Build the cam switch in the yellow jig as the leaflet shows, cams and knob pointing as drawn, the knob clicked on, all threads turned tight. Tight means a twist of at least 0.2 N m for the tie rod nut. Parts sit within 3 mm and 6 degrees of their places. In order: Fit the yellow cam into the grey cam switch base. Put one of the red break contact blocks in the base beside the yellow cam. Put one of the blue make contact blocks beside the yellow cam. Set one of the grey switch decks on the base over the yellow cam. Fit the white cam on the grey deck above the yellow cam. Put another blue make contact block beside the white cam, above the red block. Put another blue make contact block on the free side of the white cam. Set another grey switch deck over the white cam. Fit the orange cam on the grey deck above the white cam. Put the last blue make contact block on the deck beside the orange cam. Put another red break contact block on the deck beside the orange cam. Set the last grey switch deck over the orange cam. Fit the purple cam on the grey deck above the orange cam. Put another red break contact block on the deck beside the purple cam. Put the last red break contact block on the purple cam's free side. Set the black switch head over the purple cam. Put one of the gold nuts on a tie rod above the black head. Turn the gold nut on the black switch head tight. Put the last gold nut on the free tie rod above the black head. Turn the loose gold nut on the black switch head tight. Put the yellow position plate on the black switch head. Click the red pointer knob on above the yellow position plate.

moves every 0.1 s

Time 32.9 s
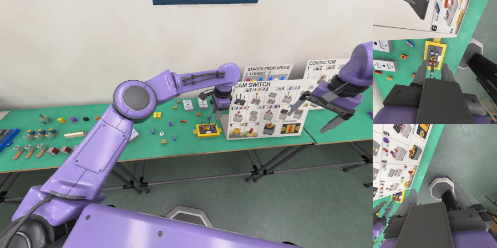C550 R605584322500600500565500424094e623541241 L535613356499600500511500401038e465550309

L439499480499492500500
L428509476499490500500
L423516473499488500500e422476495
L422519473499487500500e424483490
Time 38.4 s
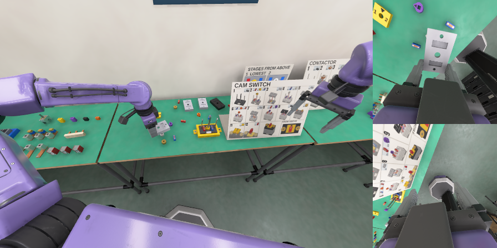C550 R605584322500600500565500424094e624541241 L461619338499600500549501413056e397536293

L581481515500516498500e562490534
L580481519500516498500e564495531
L578481523500517499500e566500527
L577481525500517499500e569505524
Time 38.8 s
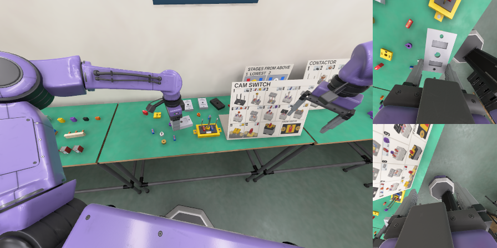C550 R605584322500600500565500424094e624541241 L488612344499600500531500405056e419534304

L577482527500516499500e570511520
L574485528501514499500e570517516
L563494524501511499500
L549505519501508499500
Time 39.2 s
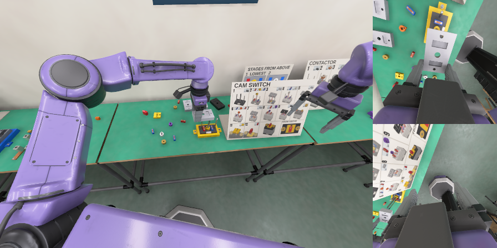C550 R605585322500600500565500424094e624541241 L513607352499600499514499401056e443538310

L529514512
L513519507
L503515504
hold
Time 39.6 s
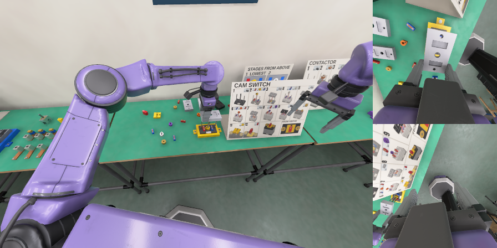C550 R605584322500600500565500424094e623541241 L521612355499600500510500401056e451543311

hold
hold
hold
hold
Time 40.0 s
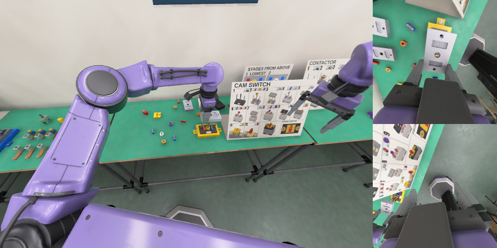C550 R605584322500600500565500424094e624541241 L521613356500600500510500401056e452544311

hold
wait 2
L500501500
L500503500
L499505500500501499500
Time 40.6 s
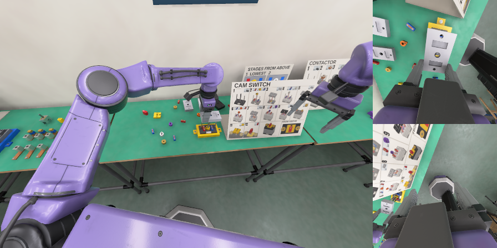C550 R605584322500600500565500424094e624541241 L521614356500600500511500401056e452544311

L499506500
L499506500
L500506500
L500506500
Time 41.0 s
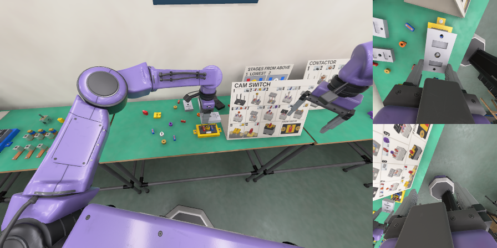C550 R605584322500600500565500424094e624541241 L521616356500600500510500400056e451545312

L500506500
L500506500
L500506500
L500505499
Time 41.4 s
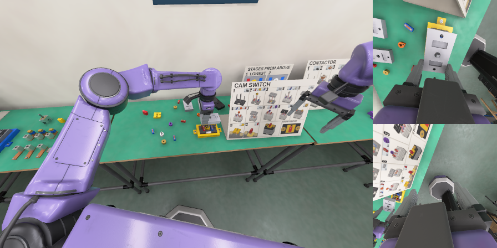C550 R605584322500600500565500424094e624541241 L521618356500600500510500400056e451546312

L500504499
hold
hold
hold
L500511500
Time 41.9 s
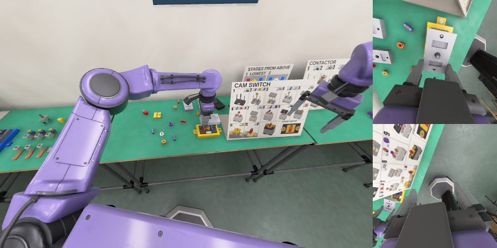C550 R605584322500600500565500424094e624541241 L521619356500600500510500400056e451546312

L500524500
L500536500e502518506
L500540500e502521507
L500535500
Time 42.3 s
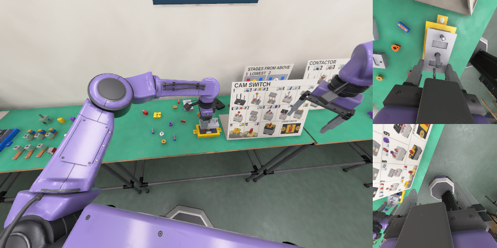C550 R605584322500600500565500424094e624541241 L521627356500600500510500400056e452551314

L500526500
L499514500
L499506500
hold
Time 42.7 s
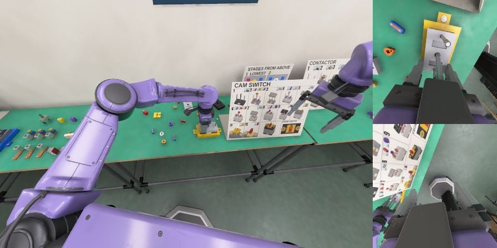C550 R605584322500600500565500424094e624541241 L521636356500600500510500400056e453554315

hold
hold
L500500500500500500510
L500500500500500500508
hold
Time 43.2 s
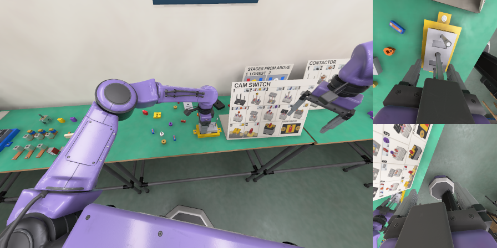C550 R605584322500600500565500424094e624541241 L521636356500600500510500400064e453554315

hold
L500498499
L500488499
L500475500
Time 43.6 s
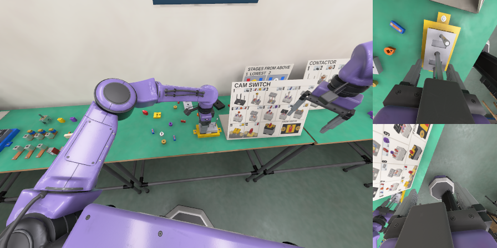C550 R605584322500600500565500424094e624541241 L521635356500600500510500400064e452554315

L500457500
L499445500
L498445499500501500500e494477492
L494455497500503501500e491482494
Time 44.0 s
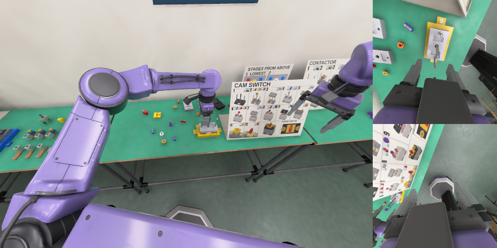C550 R605584322500600500565500424094e624541241 L521619356501600500509500400064e451546312

L482474490500513501500
L467493483500524500471
L452511476500536500500
L441523473500545500500e432509501
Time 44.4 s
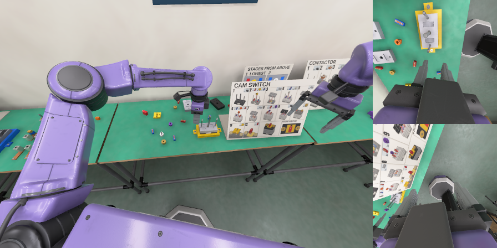C550 R605584322500600500565500424094e623541241 L509615350500600501480501402035e439542311

L435531477500550500500e429520499
L432534483499551500500e430529496
L431535494499551501500e435533492
L431535503500552501500e440536488
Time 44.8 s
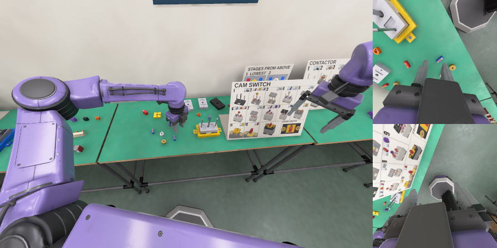C550 R605584322500600500565500424094e624541241 L486626345501600500428501431035e415550310

L435533510500551501500e449535486
L442529513500549501500e458531485
L455522512500540501500e470524487
L469516508500530501500
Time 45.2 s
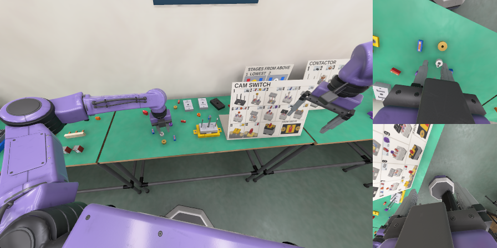C550 R605584322500600500565500424094e624541241 L468635349500600500402500478035e400561306

L483509504500517501500
L493504502500508500500
hold
hold
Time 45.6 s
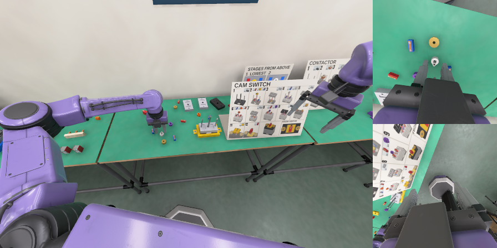C550 R605584322500600500565500424094e624541241 L465637350500600500401500489035e397563304

hold
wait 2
L500509500
L499517500
L499522500500501500500
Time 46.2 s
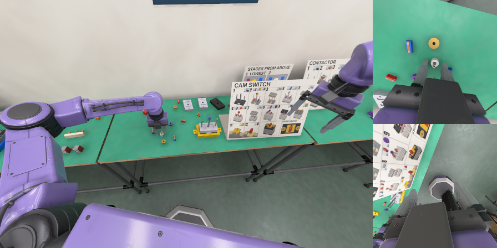C550 R605584322500600500565500424094e624541241 L465640350500600500401500489035e397564305

L499520500
L500513500
L500506500
hold
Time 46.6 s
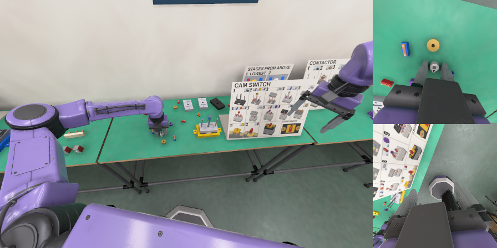C550 R605584322500600500565500424094e624541241 L464645350500600500401500490035e397566305

hold
L500500500500500500465
hold
hold
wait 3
